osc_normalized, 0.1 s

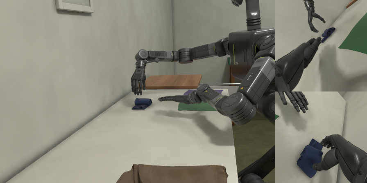R 572 -300 878, -4 -9 -100, 37 92 -10, 76, tips 15 1 125, 21 92 126, 4 92 125, -13 93 122, -27 91 109. L 420 -65 796, 41 -26 -87, -61 64 -48, 30, tips 55 -104 74, 26 -144 97, 4 -153 102, -18 -145 97, -40 -123 85. Base. Camera 670 1323 1227, -4 -98 -21, -100 6 -7

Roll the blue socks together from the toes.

[0.000, -0.001, -0.013, 0.015, -0.002, 0.000, -0.57, 0.000, 0.000, 0.000, 0.000, 0.000, 0.000, 0.000, 0.000, 0.000, 0.000, 0.000, 0.000, 0.000, 0.000, 0.000, 0.000, 0.000, 0.000, 0.000, 0.000, 0.000, 0.38, 0.000, 0.000, 0.000, 0.000, 0.000, 0.000, 0.000, 0.000, 0.000, 0.000, 0.000, 0.000, 0.000, 0.000, 0.000, 0.000, 0.000, 0.000]
